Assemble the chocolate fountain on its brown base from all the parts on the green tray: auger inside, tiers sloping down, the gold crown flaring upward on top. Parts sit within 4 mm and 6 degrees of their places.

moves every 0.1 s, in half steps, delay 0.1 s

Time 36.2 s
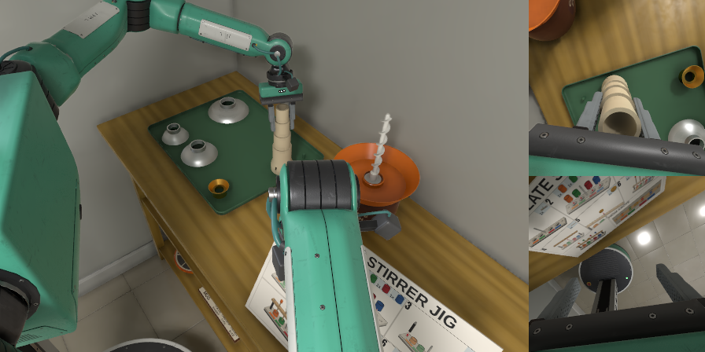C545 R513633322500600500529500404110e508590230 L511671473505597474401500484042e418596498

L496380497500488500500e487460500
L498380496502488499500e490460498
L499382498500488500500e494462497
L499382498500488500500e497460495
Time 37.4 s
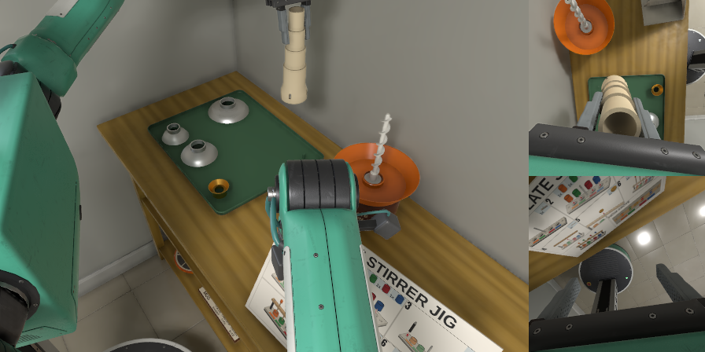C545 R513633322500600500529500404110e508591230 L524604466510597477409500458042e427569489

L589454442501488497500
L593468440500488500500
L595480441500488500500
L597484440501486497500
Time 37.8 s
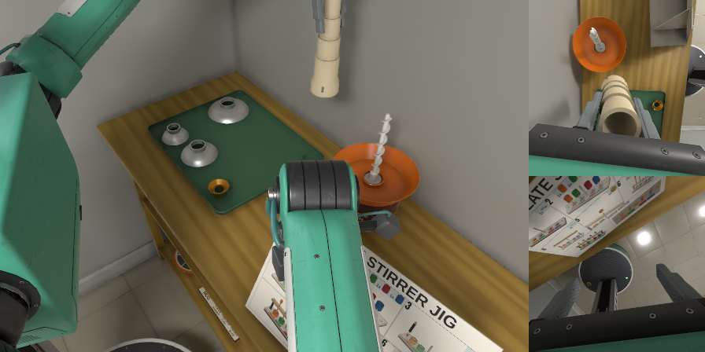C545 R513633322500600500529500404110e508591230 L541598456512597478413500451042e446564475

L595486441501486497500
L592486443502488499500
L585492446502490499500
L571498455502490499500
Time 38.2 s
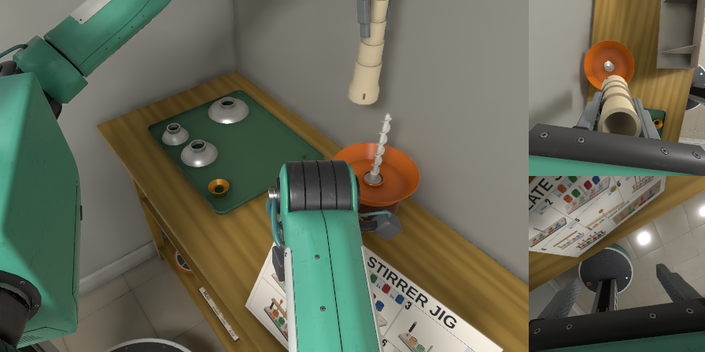C545 R513633322500600500529500404110e508591230 L564595443514597480418501443042e464564455

L544514472500492500500
L519526488499494498500
L503522501
hold
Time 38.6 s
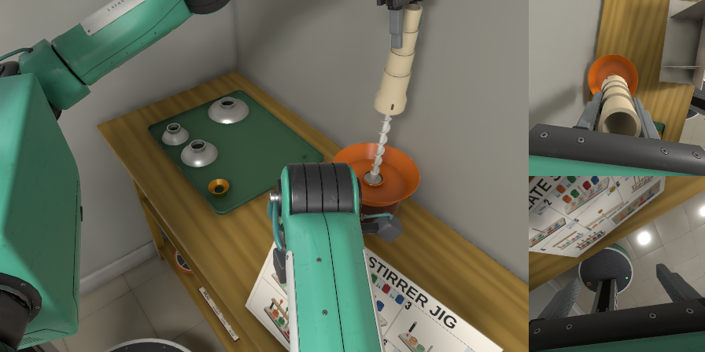C545 R513633322500600500529500404110e508591230 L571599438516597481421501439042e470566448

L494496501500500500500
hold
L495500498
L493514499
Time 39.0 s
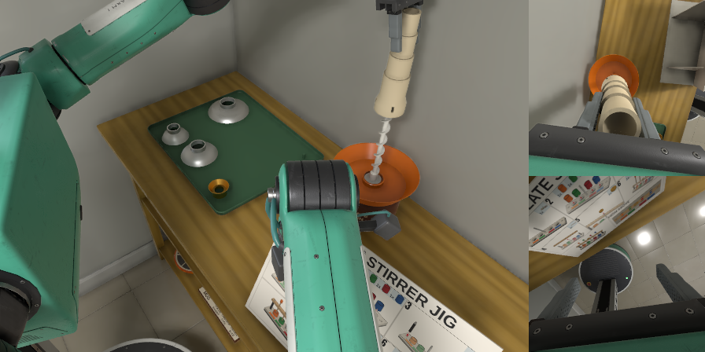C545 R513633322500600500529500404110e508591230 L571599438516597481421501439042e470567448

L493530499
L494542501
L494550501
L496556500
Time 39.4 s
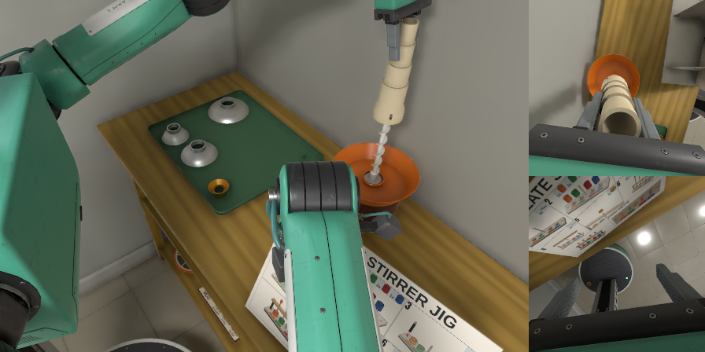C545 R513633322500600500529500404110e508591230 L570608438516597481421501439042e469570453

L496558500e503524510
L496566500e503526510
L496570500
L496572500
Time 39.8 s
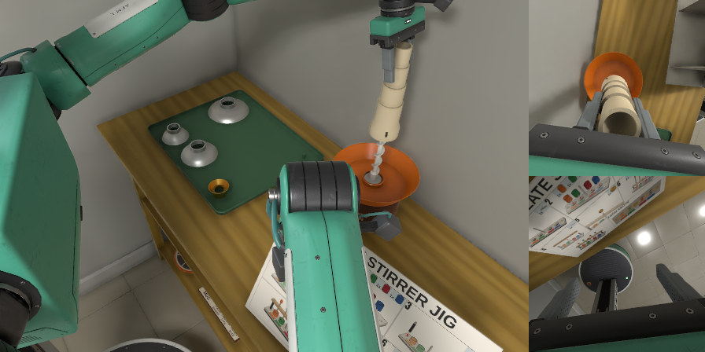C545 R513633322500600500529500404110e508590230 L570622438516597481421501439042e468575457

L497572499
L496572502
L496572500
L496572500
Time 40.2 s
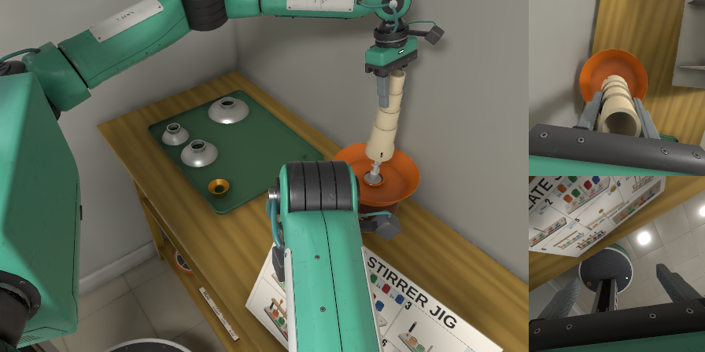C545 R513633322500600500529500404110e508591230 L570638438516597481421501439042e468582460

L497568499
L497556499
L496542500
L496522500
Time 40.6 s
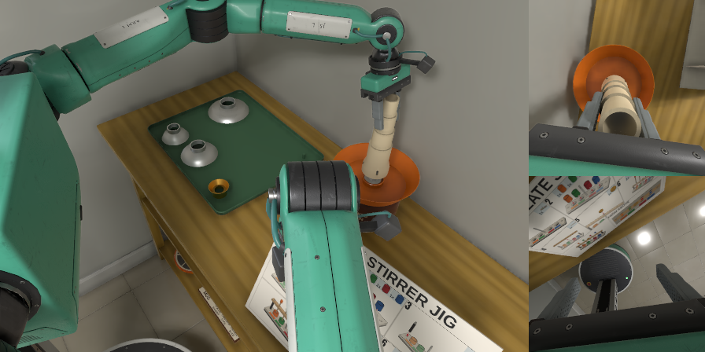C545 R513633322500600500529500404110e508591230 L570651438516597481421501439042e469589460

hold
hold
hold
L497498499
L497502499
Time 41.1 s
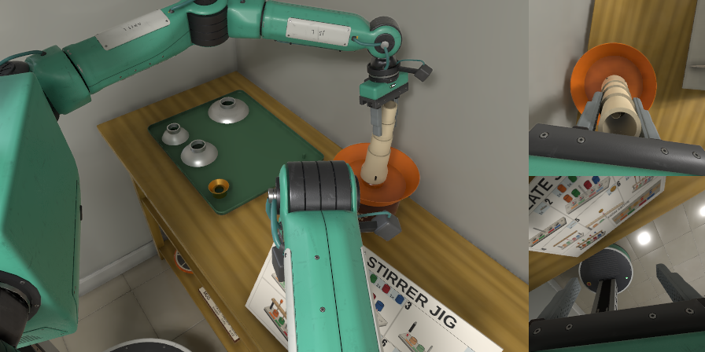C545 R513633322500600500529500404110e508591230 L570652438516597481421501439042e469589460

L497506499
L497506499
L497506499
L497506499
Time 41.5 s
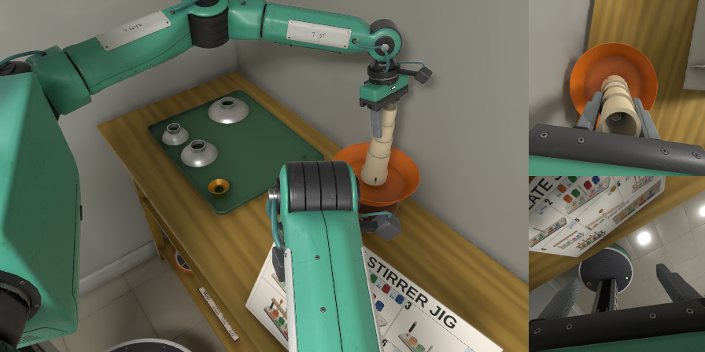C545 R513633322500600500529500404110e508591230 L570654438515597481421501439042e469590460

L497506499
L496506500
L496506500
L496506500
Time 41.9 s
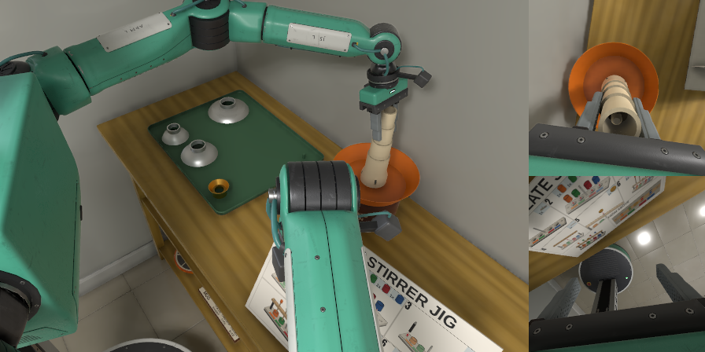C545 R513633322500600500529500404110e508591230 L570656438516597481421501439042e469591460

L497506499
L497506499
L496504500
L496504500
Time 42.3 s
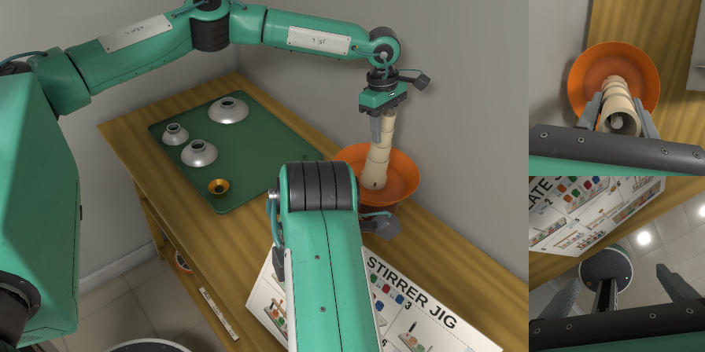C545 R513633322500600500529500404110e508590230 L571657438516597481421501439042e469592460

L497496499
hold
hold
L496496500
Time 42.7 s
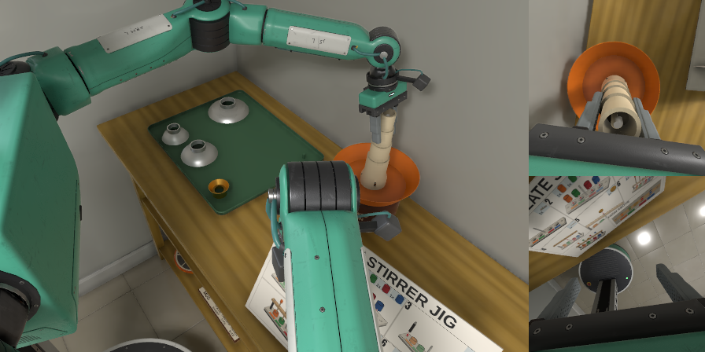C545 R513633322500600500529500404110e508591230 L571657438515597481421500439042e469592460

hold
hold
L496498500500500500522
hold
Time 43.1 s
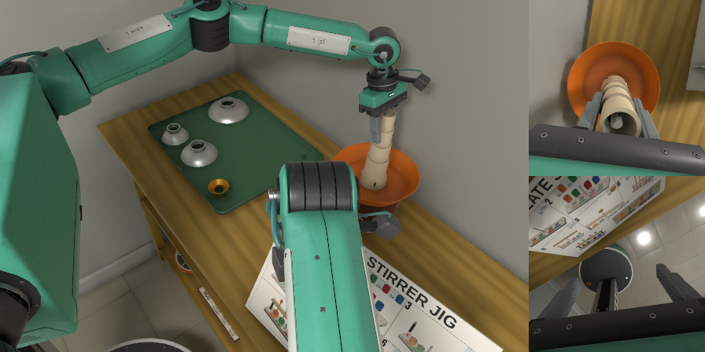C545 R513633322500600500529500404110e508591230 L570657438516597481421501439042e469592460

hold
hold
hold
hold
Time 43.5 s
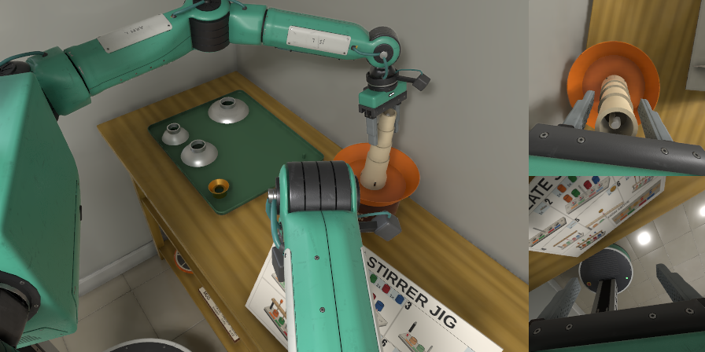C545 R513633322500600500529500404110e508591230 L570657438515597481421501439064e469592460

hold
hold
hold
L496498502
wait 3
L496476500
L496450500
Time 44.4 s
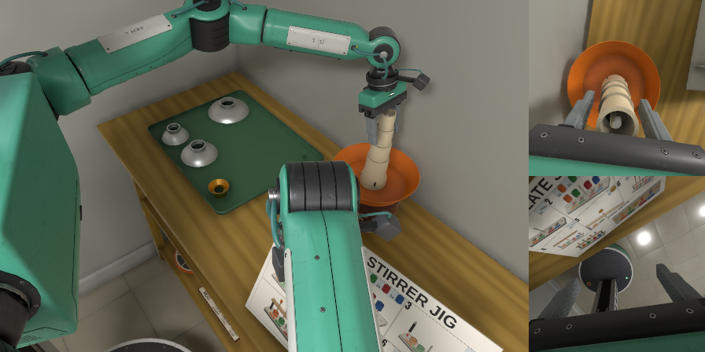C545 R513633322500600500529500404110e508591230 L570657438515597481421500439064e469592460

L494422501
L490412503
L478428518
L462462536499498498503
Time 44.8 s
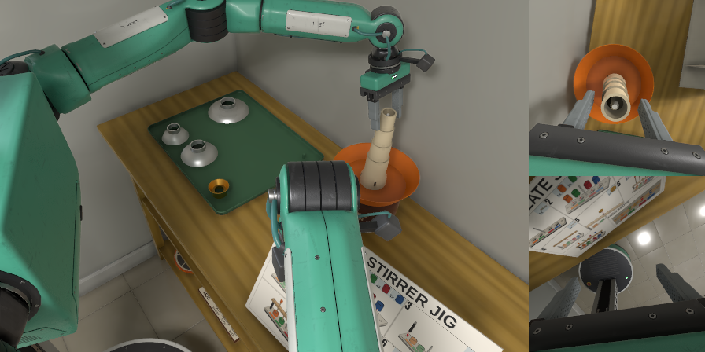C545 R513633322500600500529500404110e508591230 L569641440516597481421501439064e467584462

L447500558495496496500
L434526571495496496500
L426540578495496496500
L426542578495494496500e423520568
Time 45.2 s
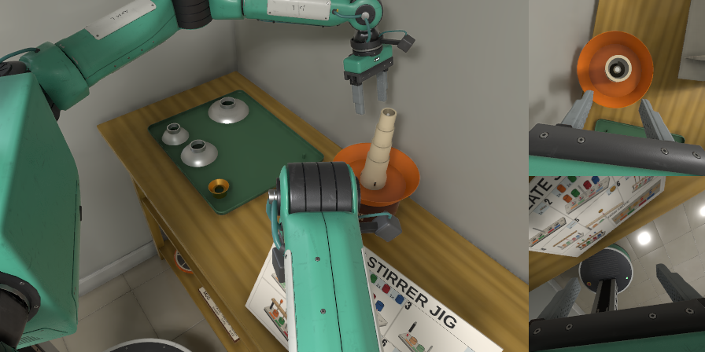C545 R513633322500600500529500404110e508591230 L556644453519596479423502437067e453586477

L426542575493494495500e423520561
L426540575493496495504
L425542576495496496500
L426542578495494496504
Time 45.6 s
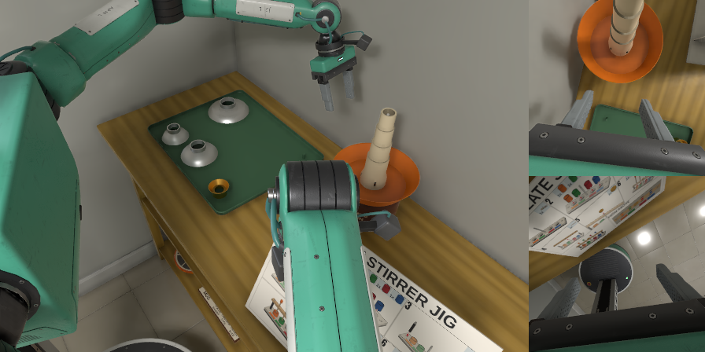C545 R513633322500600500529500404110e508591230 L543652467523594476425502434071e435590490

L426540575495494496500
L426540575495496496500
L428540574495496496500
L426540575495496496503
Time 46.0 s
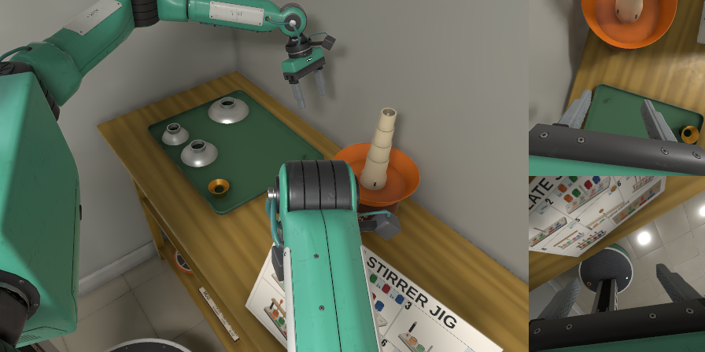C545 R513633322500600500529500404110e508591230 L528661483528592474427502431072e419596497

L426540575494496494500e435518518
L426540573494494494500
L427540572495494496500
L426542575494496497503
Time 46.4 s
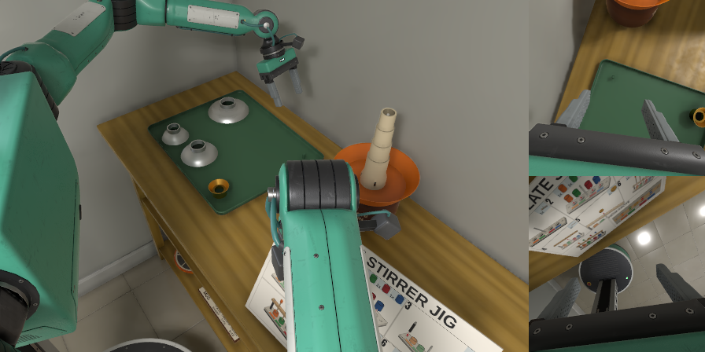C545 R513633322500600500529500404110e508591230 L511671501533590471431502428075e403600501

L428540574494496497500
L428540574495494496500
L426540575495494496500
L427540572495496496503
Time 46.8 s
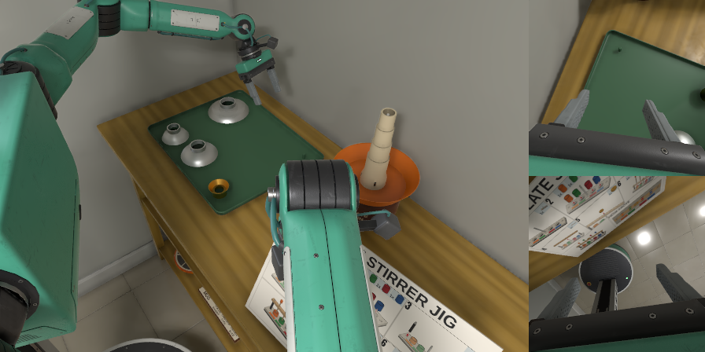C545 R513633322500600500529500404110e508591230 L498679515536588469433501426078e393604502

L425540576495494496500
L426540573494494494500
L426540575494494494500
L428540574495496496503
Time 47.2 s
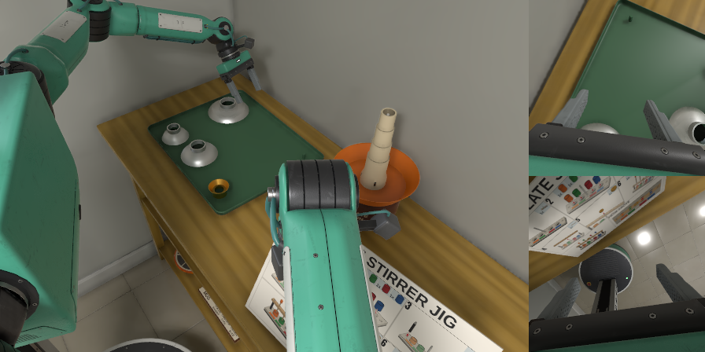C545 R513633322500600500529500404110e508591230 L483688531541585467436501423081e387608502

L429540571495496496500e512516498
L433536567497496495500
L447528553498496496500
L461520537499496498500
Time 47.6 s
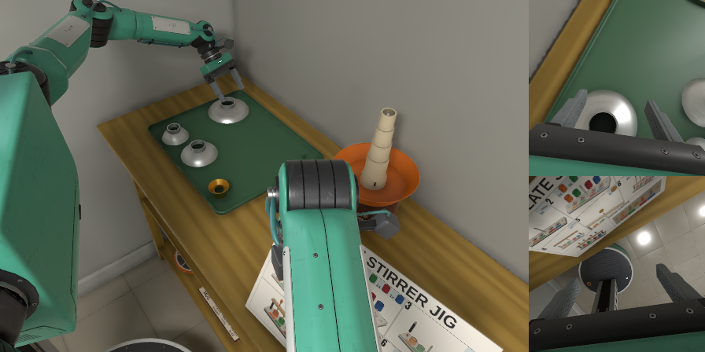C545 R513633322500600500529500404110e508591230 L469696547545582465438501421084e389612501

L480508517499498498500
hold
hold
hold
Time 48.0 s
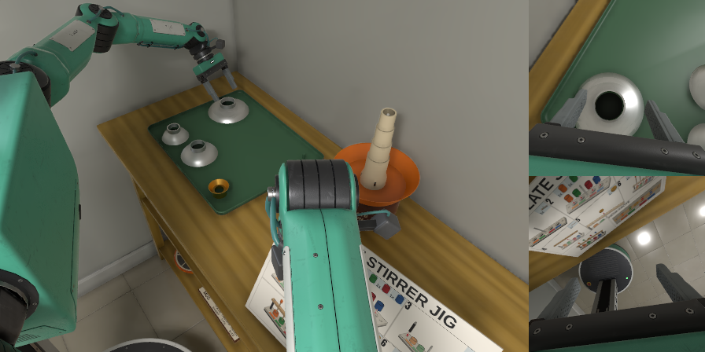C545 R513633322500600500529500404110e508591230 L465698551546582465439500421084e390613501

hold
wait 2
L500496496
hold
hold
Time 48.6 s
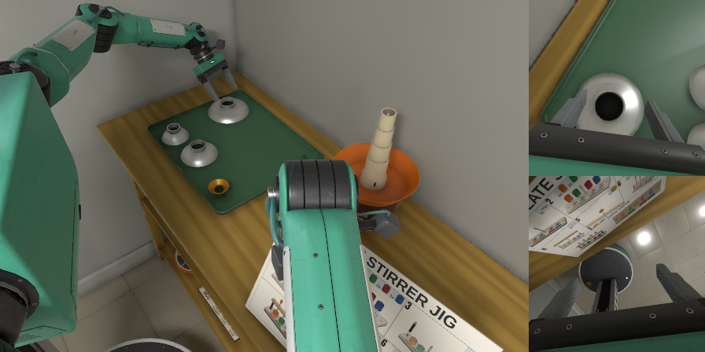C545 R513633322500600500529500404110e508591230 L466698550546582465439500421084e390613501

hold
L502510504500500500497
L505524509500500500492
L506536506
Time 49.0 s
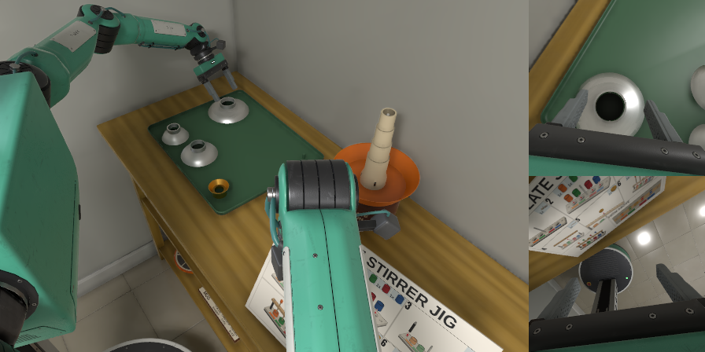C545 R513633322500600500529500404110e508591230 L466701551546582465439500421076e394615501

L504538503500500500497
L499532498
L496524497
L496512497
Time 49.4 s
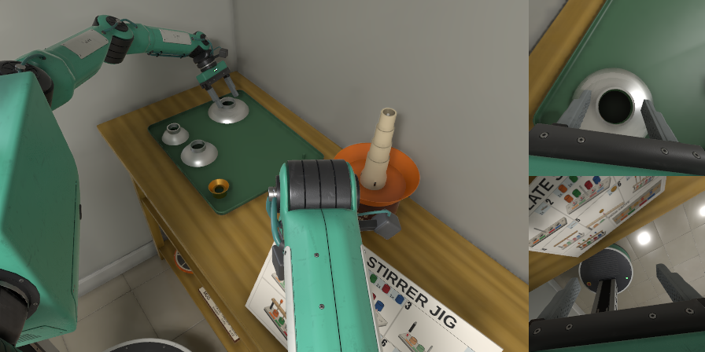C545 R513633322500600500529500404110e508591230 L467708552546582465439500421073e399621499

hold
hold
L500496496501500502478
hold
hold
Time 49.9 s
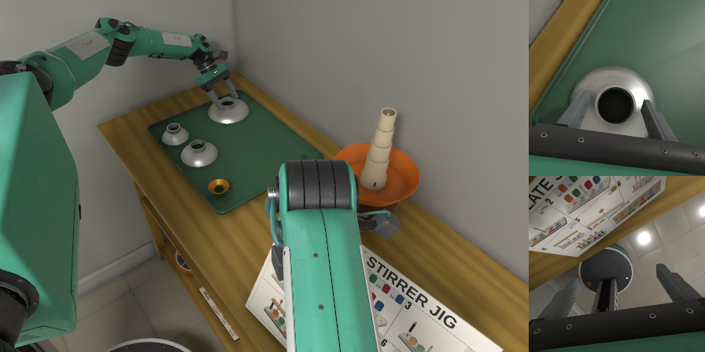C545 R513633322500600500529500404110e508591230 L467709552545582465439500421061e399621499

hold
hold
hold
L499478498502500499490
L500458496
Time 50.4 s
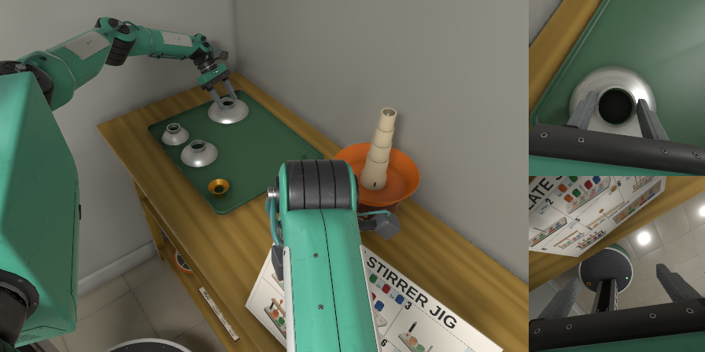C545 R513633323500600500529500404110e508591230 L467707552545582466439500421058e399620500

L509450486
L521454471
L540452452
L553444438499500498500
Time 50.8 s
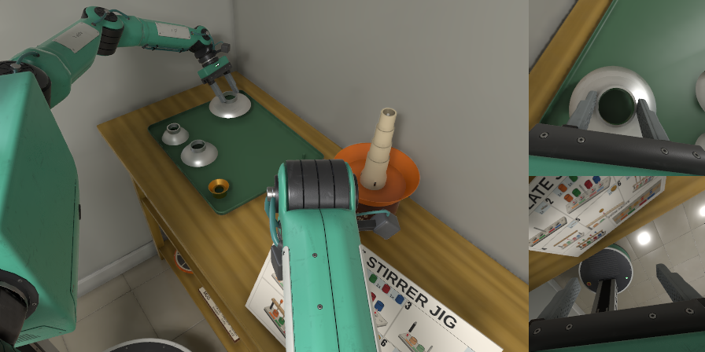C545 R513633322500600500529500404110e508591230 L473697545545582466439501421058e392613501

L562438429
L564436428
L562438429
L563438426e508474503
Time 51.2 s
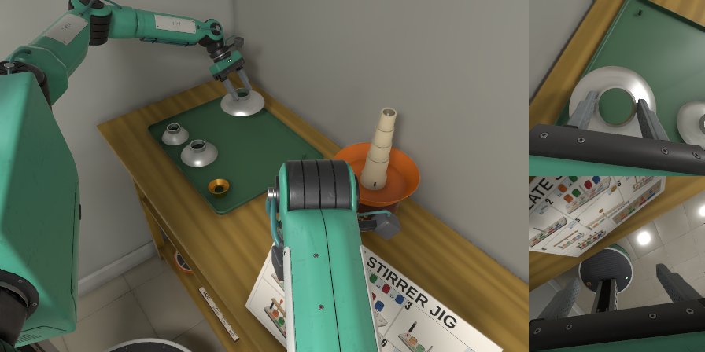C545 R513633322500600500529500404110e508591230 L486685531546582466439501421058e388607502

L561438427e515478503
L563436426
L561438427
L562438429
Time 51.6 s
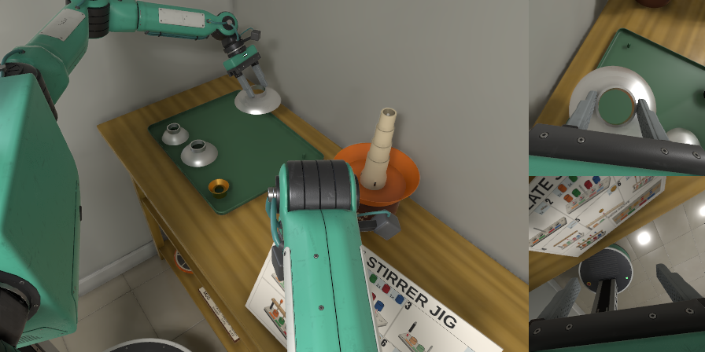C545 R513633322500600500529500404110e508591230 L499673516546582465439500421058e390603502

L563438426
L563438426
L563438426
L563438426
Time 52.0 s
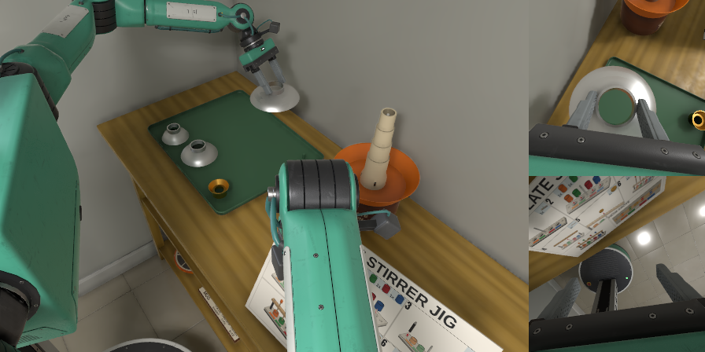C545 R513633322500600500529500404110e508591230 L511663503546582465439500421058e396600502

L565436425e553472493
L563438426
L562438429
L561440427
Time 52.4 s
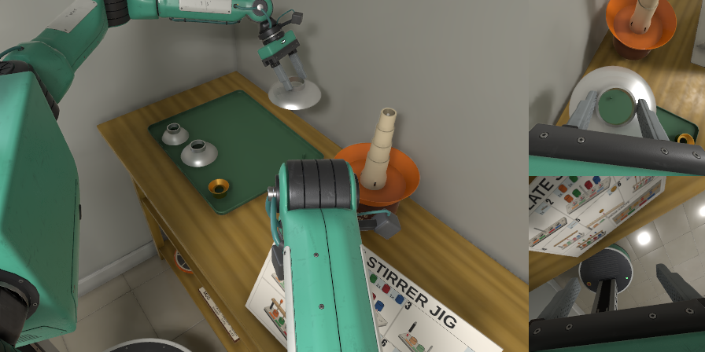C545 R513633322500600500529500404110e508591230 L525650489546582465439500421058e407595500

L561438427
L563438426
L563436426
L561438427
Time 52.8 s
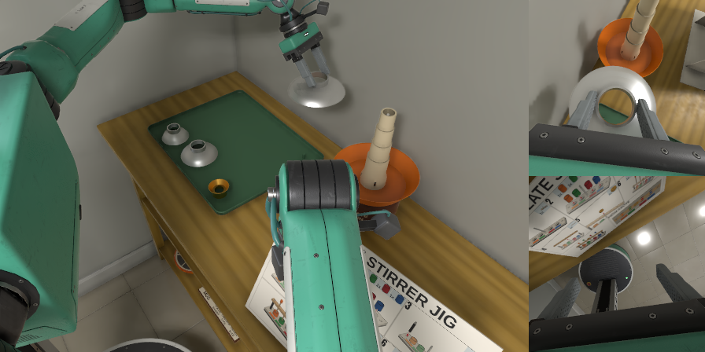C545 R513633322500600500529500404110e508591230 L538638474545582465439500421058e420590496

L561438427e571464467
L561438427501498497500
L562438429
L561440427
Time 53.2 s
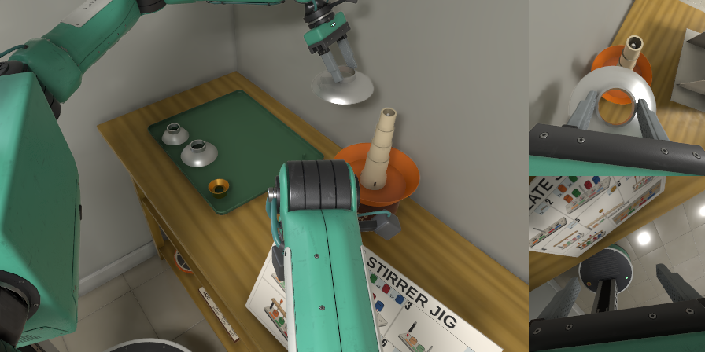C545 R513633322500600500529500404110e508591230 L552626459546582466440501420058e433583490

L562440429
L561442427
L558460431
L551484437
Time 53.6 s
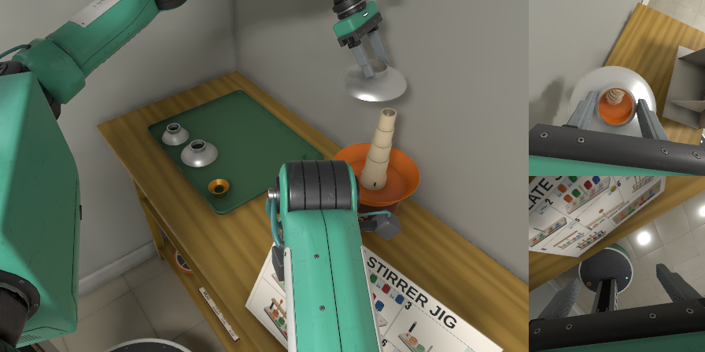C545 R513633322500600500529500404110e508590230 L565615444546582466439501420058e448577479

L537524455e548508463
L524554469e537520476
L511564487e519526490
L502550495
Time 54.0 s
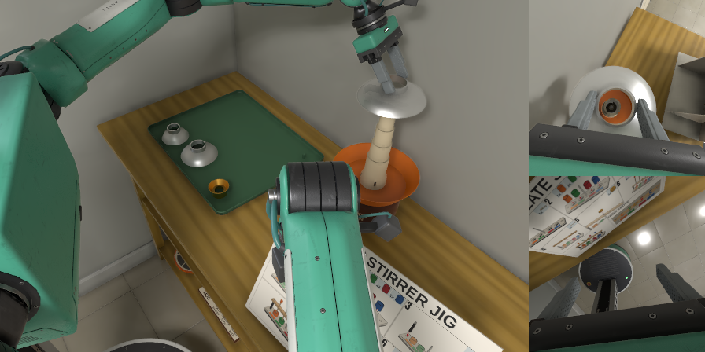C545 R513633322500600500529500404110e508591230 L572625437546582466440501420058e454580474

L496526502
L496508500
hold
hold
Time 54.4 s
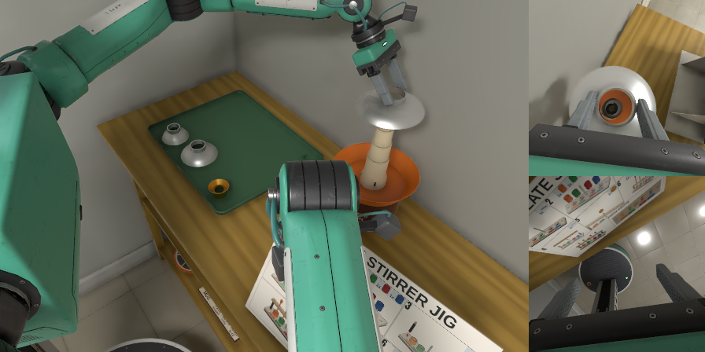C545 R513633322500600500529500404110e508591230 L572628437546582466440501420058e454582475

L497496499
hold
L496496502
L495496503
hold
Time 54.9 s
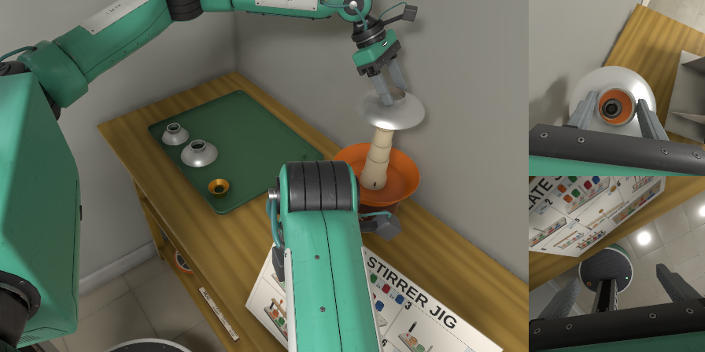C545 R513633322500600500529500404110e508591230 L572628438546582466440501420058e454581475

hold
hold
L499512498
L500530500
L498548501
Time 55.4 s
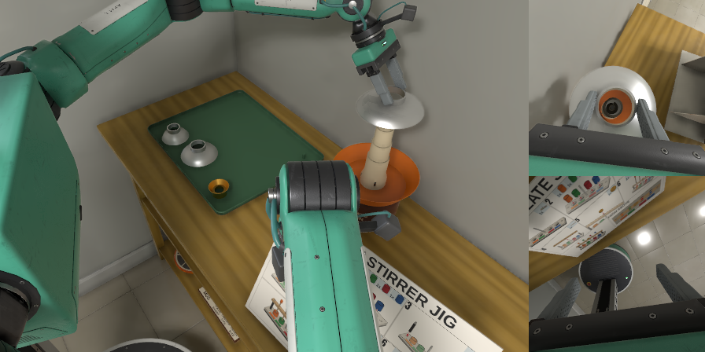C545 R513633322500600500529500404110e508591230 L572630438546582466440501420058e454583475

L496560502
L497566499
L497568499
L497566499
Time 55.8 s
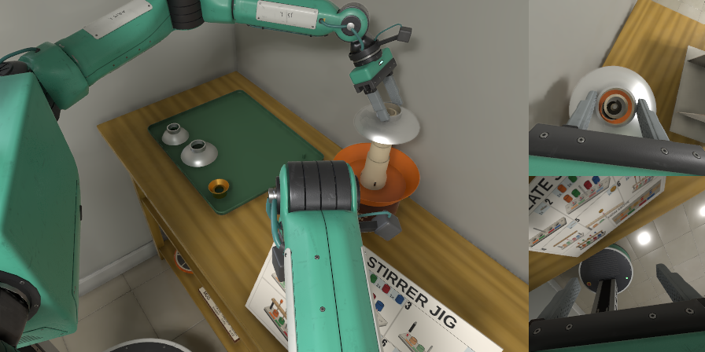C545 R513633322500600500529500404110e508591230 L572642438546582466440501420058e455589476

L497566499
L497554499
L497540499
L497520499
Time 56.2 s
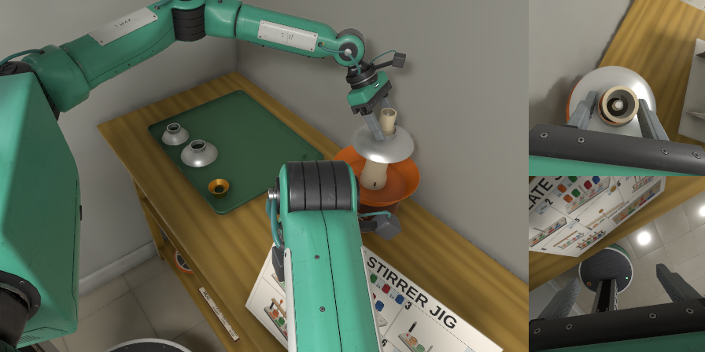C545 R513633322500600500529500404110e508591230 L572656438546582466440501420058e456595476

hold
hold
hold
L496502500
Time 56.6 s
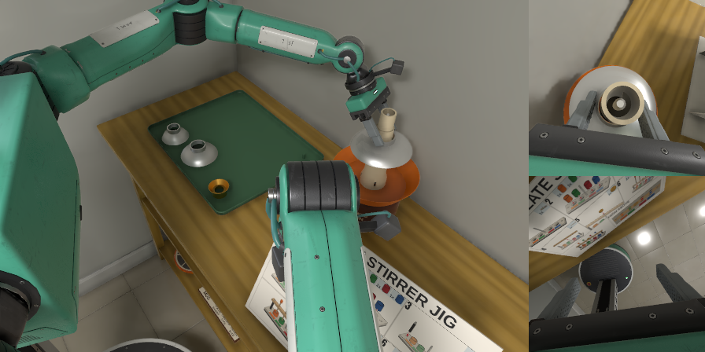C545 R513633322500600500529500404110e508591230 L572657438546582466440501420058e456596476

L496506500500502500500
L497510499
L497508499500500500500
L497508499
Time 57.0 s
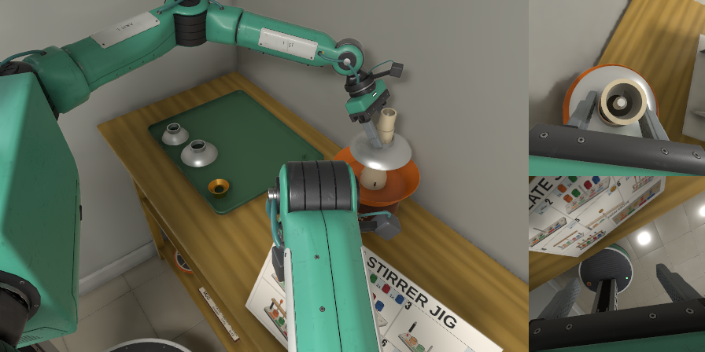C545 R513633322500600500529500404110e508591230 L572659438546582465439501421058e456597476

L497508499
L497508499
L497508499
L497510499
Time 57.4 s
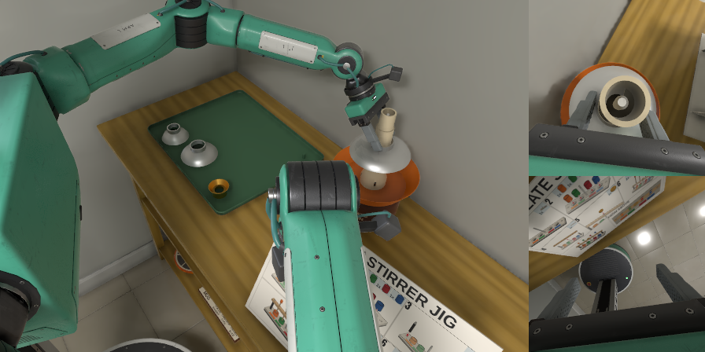C545 R513633322500600500529500404110e508591230 L572661438546582466439501421058e456598476

L497510499
L497510499
L496508500
L496508500
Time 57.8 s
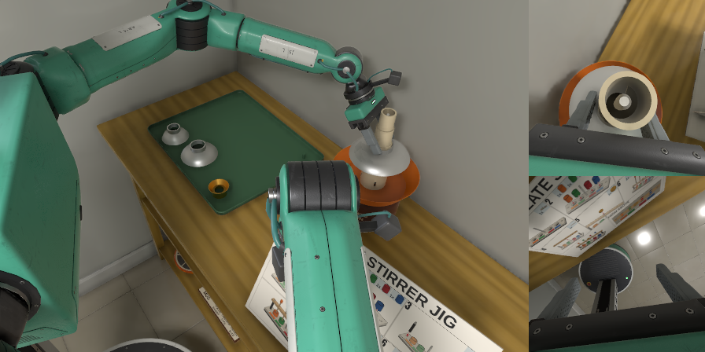C545 R513633322500600500529500404110e508591230 L572664438546582466439501421058e456600475

L498508501
L498508501
L497508499
L497510499
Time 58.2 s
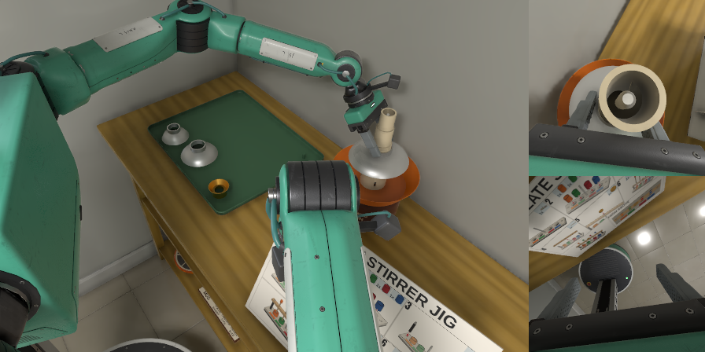C545 R513633322500600500529500404110e508591230 L572666438546582466439501421058e456601475

L497510499e510504493
L497508499
L497508499
L497508499
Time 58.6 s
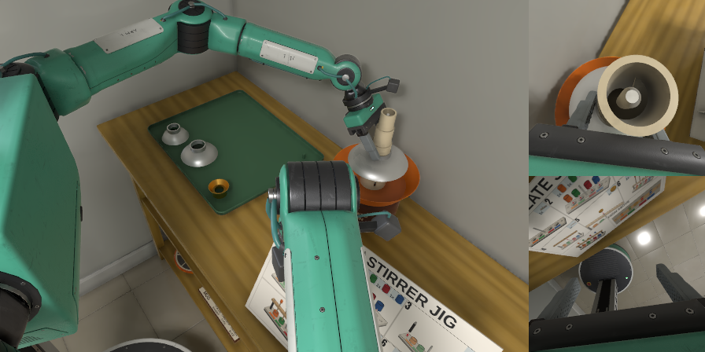C545 R513633322500600500529500404110e508591230 L572669438546582466439501420058e457601475

L497508499
L497508499
L497510499
L497498499
